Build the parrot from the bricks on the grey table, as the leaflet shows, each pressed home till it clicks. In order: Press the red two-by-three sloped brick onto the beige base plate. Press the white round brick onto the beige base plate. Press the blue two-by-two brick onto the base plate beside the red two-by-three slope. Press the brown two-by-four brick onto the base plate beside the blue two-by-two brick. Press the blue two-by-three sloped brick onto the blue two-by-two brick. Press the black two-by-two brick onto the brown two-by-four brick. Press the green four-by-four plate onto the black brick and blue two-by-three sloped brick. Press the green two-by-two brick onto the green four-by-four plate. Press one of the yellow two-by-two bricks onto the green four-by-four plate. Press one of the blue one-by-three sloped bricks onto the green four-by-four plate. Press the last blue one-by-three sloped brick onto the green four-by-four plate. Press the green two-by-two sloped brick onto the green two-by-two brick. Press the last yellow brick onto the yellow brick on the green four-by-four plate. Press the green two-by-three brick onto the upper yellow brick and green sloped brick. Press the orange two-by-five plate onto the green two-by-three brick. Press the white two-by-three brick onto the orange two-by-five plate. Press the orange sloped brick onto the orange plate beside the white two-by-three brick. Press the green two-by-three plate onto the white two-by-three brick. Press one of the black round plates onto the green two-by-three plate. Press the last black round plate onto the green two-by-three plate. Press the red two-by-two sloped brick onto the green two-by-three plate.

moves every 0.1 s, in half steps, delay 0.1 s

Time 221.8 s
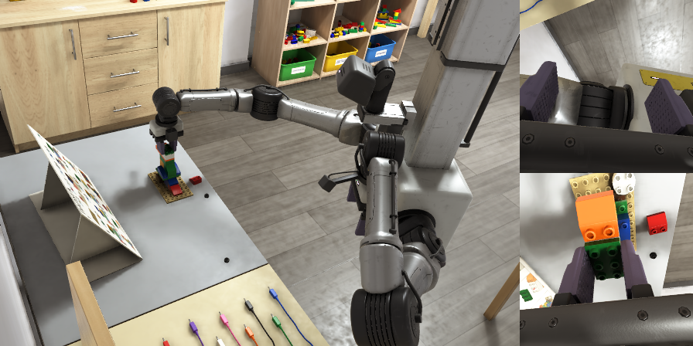C540 R459763575500600500585500553037e536724600 L583693443500600500497500600094e578677368

R500500500
hold
hold
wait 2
R500486500
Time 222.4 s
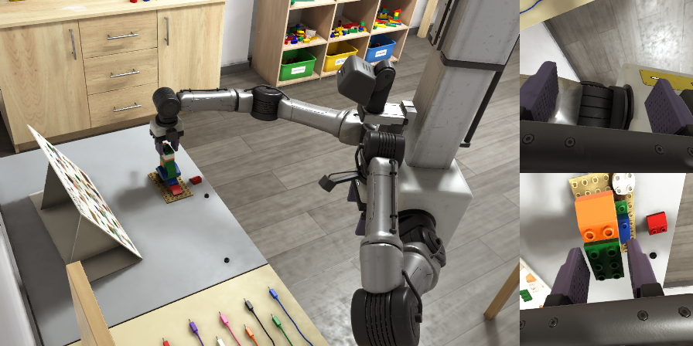C540 R459763575500600500585500553042e536724600 L583693443500600499497501600094e578677368

R506472504500500500479
R529472519
R557488536
R582518534500502500500e558514589
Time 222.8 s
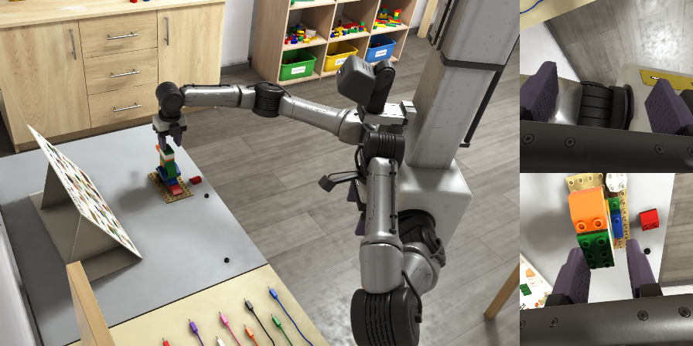C540 R464758579500600500585500553031e540723607 L582693443500600499497501600094e578677368

R593542519e563520585
R590562495
R580574475499502498500
R569580456
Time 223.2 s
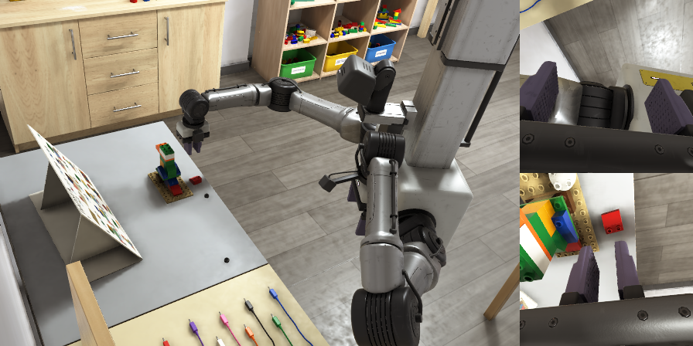C540 R483770579500600500586500552021e552729622 L583693443500600500497500600094e578677368

R557578443
R542570436
R528558435
R515540445498502501500
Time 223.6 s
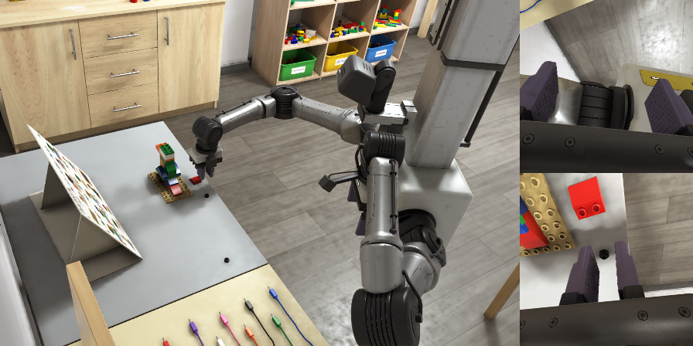C540 R492785566500600500586500551021e553737621 L583693443500600499497501600094e578677368

R505526459
R503512480
hold
hold
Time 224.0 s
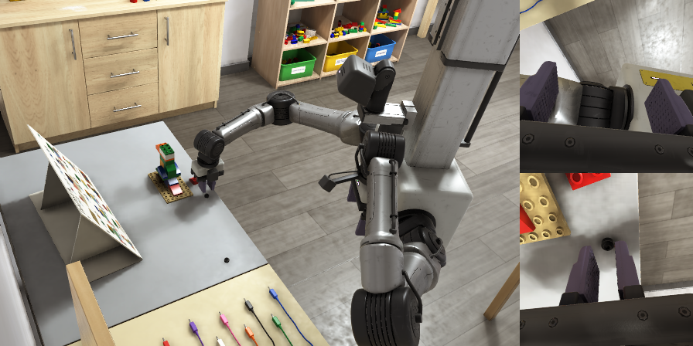C540 R493788561500600500586500551021e552739618 L583693443500600499497501600094e578677368

hold
R498512501
R498524501
R500530500
R502526499500500500479
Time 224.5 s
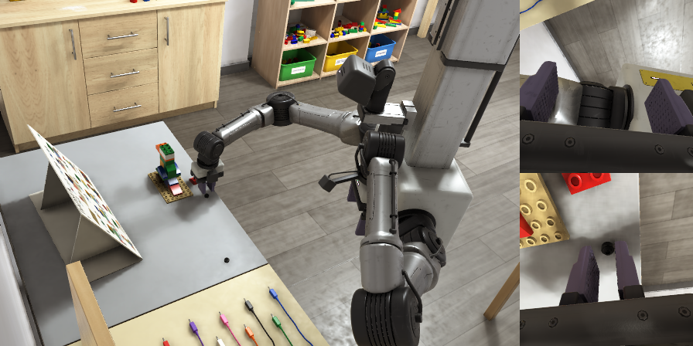C540 R493791561500600500586500551021e552741618 L583693443500600499497501600094e578677368

R500520500e499502498
R500512500
hold
R500502500
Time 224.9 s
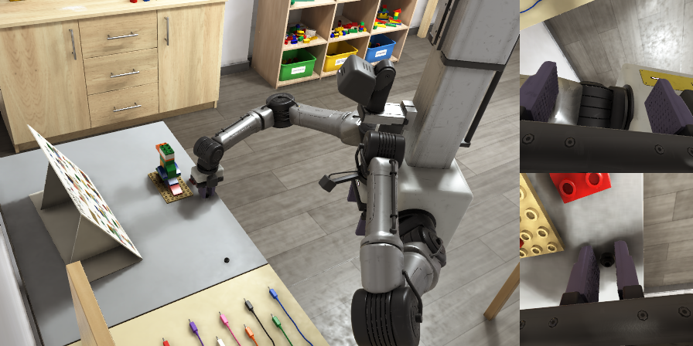C540 R493795561500600500586500551011e552741617 L583693443500600499497501600094e578677368

hold
hold
R500486500
R500466500
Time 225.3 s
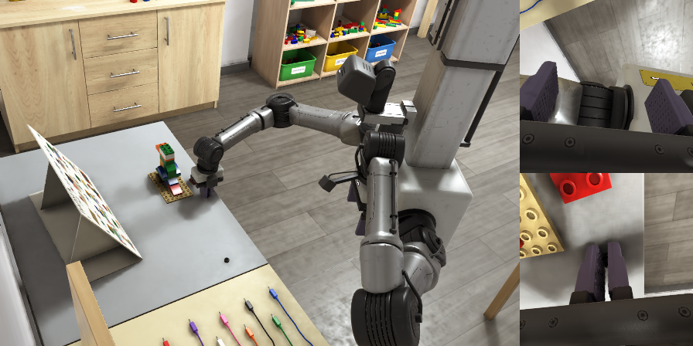C540 R493794561500600500586500551008e552741618 L583693443500600499497501600094e578677368

R495440504
R486422508
R470408516500498500500
R456404524
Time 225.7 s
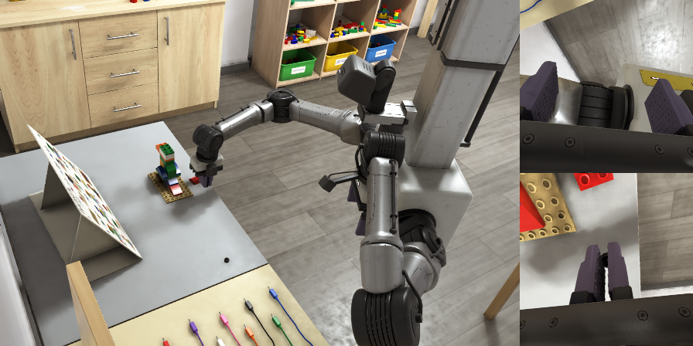C540 R490779563500600500586500551008e550735618 L583693443500600500497500600094e578677368

R441408532e477450485
R431418538502498499500
R422428541
R419438545
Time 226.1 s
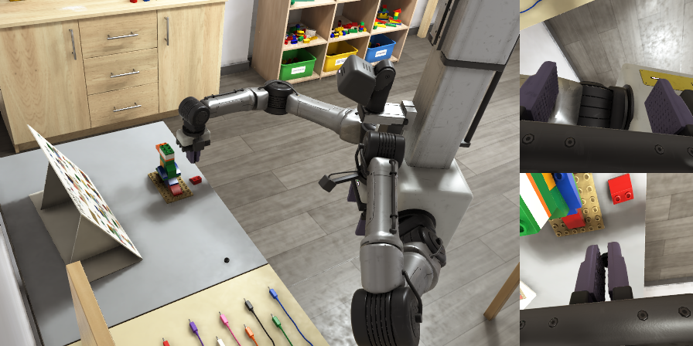C540 R476761570501600500585500552008e545725613 L583693443500600499497501600094e578677368

R419450545
R424464541501498502500
R438482533
R454498525
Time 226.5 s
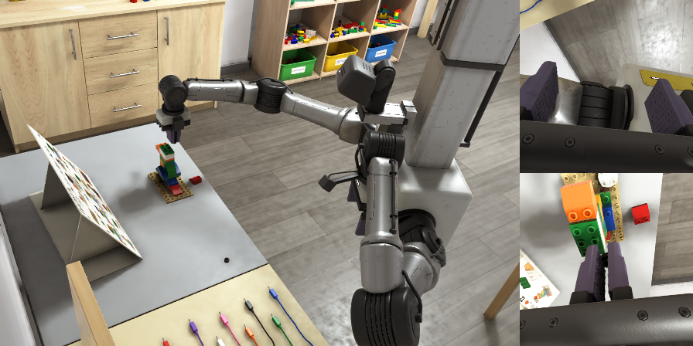C540 R461752579500600500585500553008e538719603 L583693443500600499497501600094e578677368

R475514514
R491520506
R501520502
R500516500
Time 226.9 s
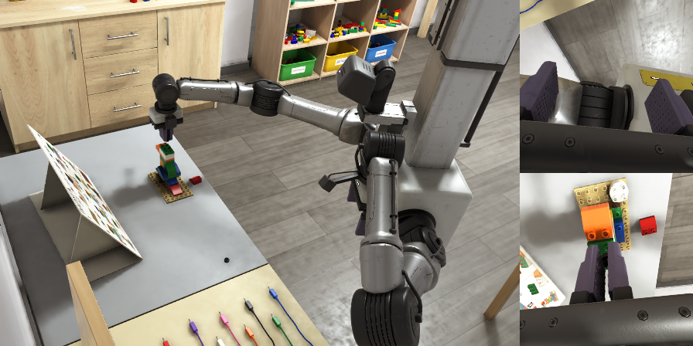C540 R457755581500600500585500553008e536720600 L583693443500600499497501600094e578677368

R500514500
R499510498
hold
hold
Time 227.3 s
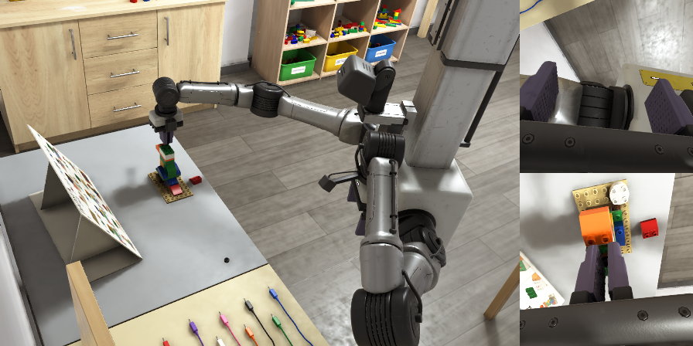C540 R457757581500600500585500553008e536721600 L583693443500600499497501600094e578677368

hold
R501502502
R503504501
R502508499
R500508500
R500510500
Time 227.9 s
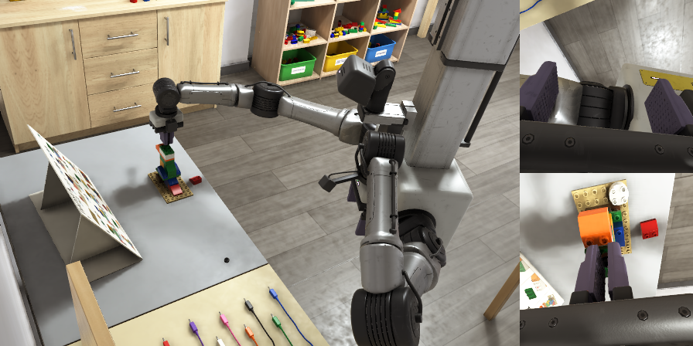C540 R458759581500600500585500553008e536722600 L583693443500600500497500600094e578677368

R500512500
R500512500
R500510500
R500510500
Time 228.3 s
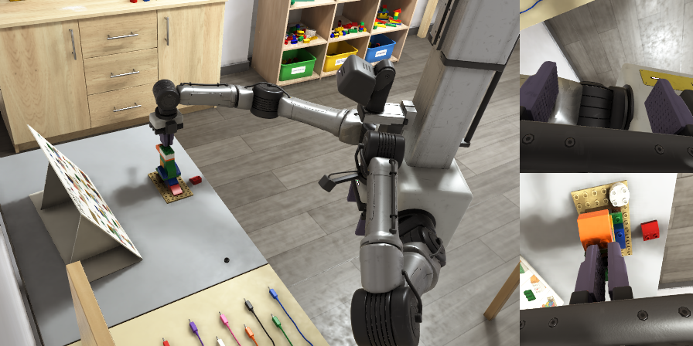C540 R458760581500600500585500553008e536722600 L583693443500600500497500600094e578677368

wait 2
R502506499500500500512
R502502499
R502500499
hold
R500500500
hold
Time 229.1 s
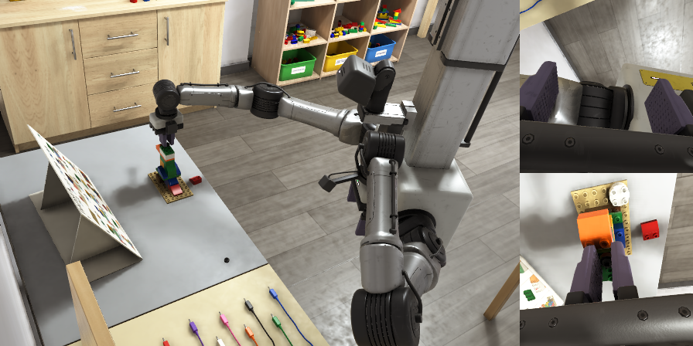C540 R458760581500600500585500553020e536722600 L583693443500600499497501600094e578677368

hold
hold
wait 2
R500492500
R503484497500498500500
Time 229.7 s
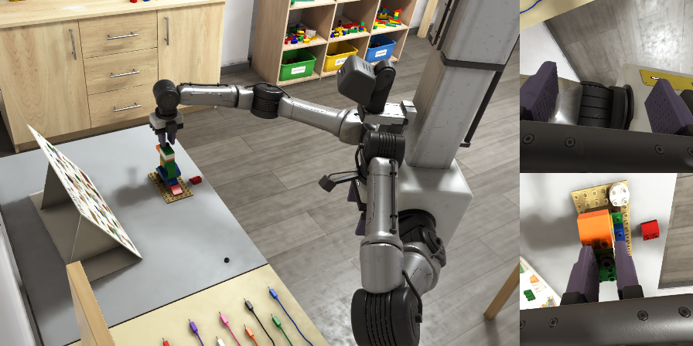C540 R458760581500600500585500553020e536722600 L583693443500600499497501600094e578677368

R516474474500486500500e504486509
R531472447500472500500e508484516
R548486419500460500500
R557506405500456500500
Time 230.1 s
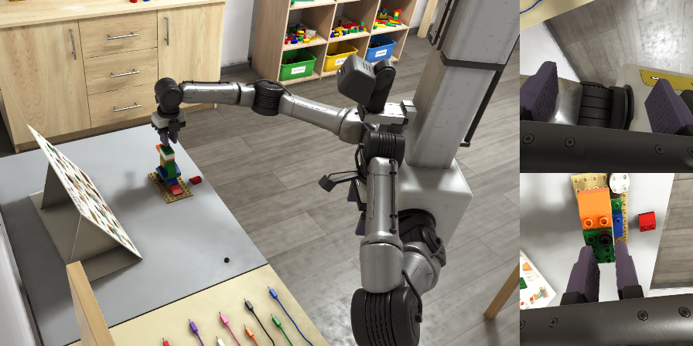C540 R462754573500600500577500564020e538720603 L583693443500600500497500600094e578677368

R563520398499454498500
R561524399499454498500
R559528399499452498500
R559532399500452500500
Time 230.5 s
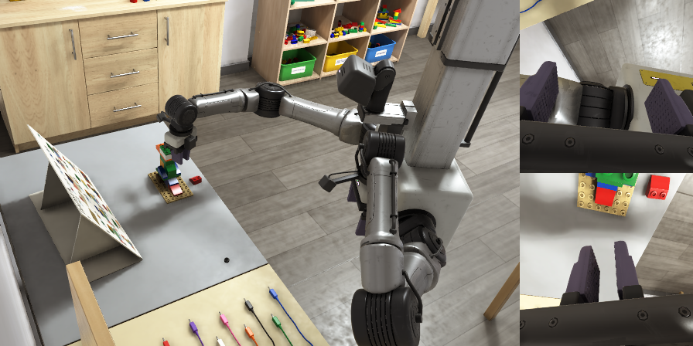C540 R475758552500600500551500586020e538725602 L583693443500600499497501600094e578677368

R560536397500452500500e486516471
R559536399499454498500
R558536402497454499500
R559540404498454501500
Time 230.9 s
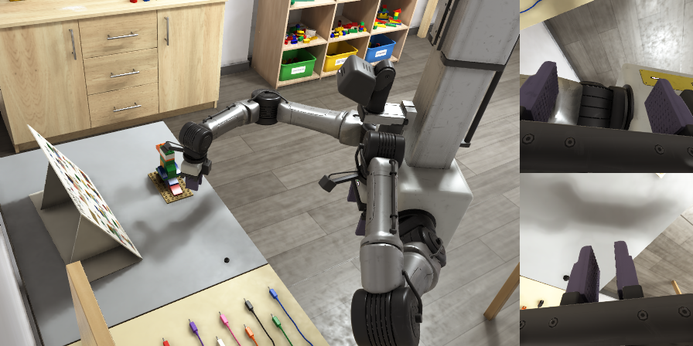C540 R488766530500600501518499598020e535729595 L583693443500600499497501600094e578677368

R559542404500452500500
R558542402499452498500
R556546403499454498500
R554548408500456500500e487524434
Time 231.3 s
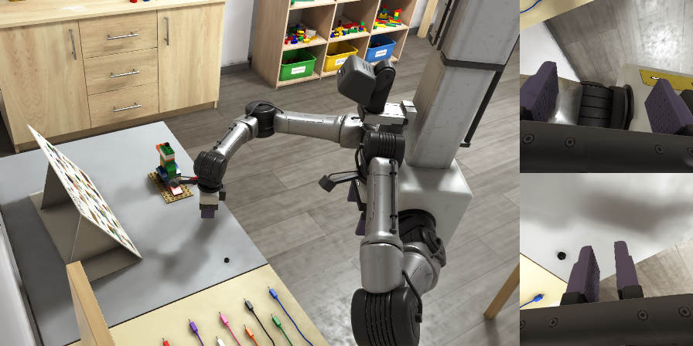C540 R500775510500600500483500599020e531735583 L583693443500600499497501600094e578677368

R551548416500458500500e490522437
R544546427498462501500e493522445
R532540449498470501500
R518532469500480500500
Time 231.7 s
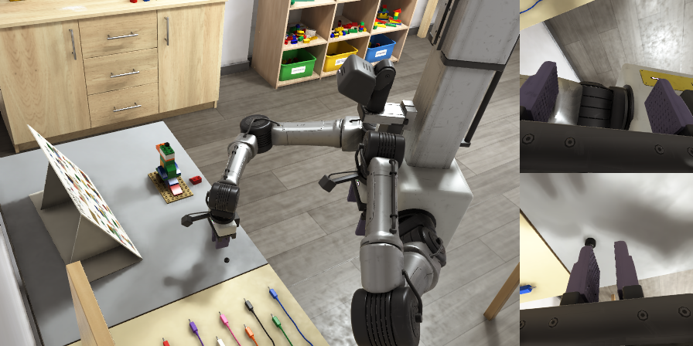C540 R510785493500600500455500589020e530740571 L583693443500600499497501600094e578677368

R508518486500490500500
hold
hold
hold
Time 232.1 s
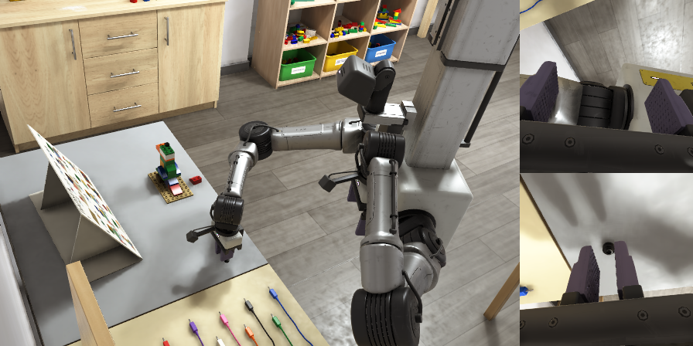C540 R512788490500600500449500586020e530741570 L583693443500600499497501600094e578677368

hold
R500512500
R500524500
R500530500
R500526500500500500480
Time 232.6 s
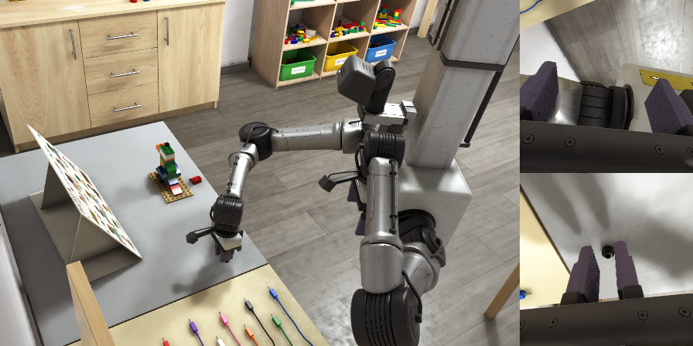C540 R512791490500600500449500586020e530743570 L583693443500600499497501600094e578677368

R500518500
R500510500
R500506500
hold
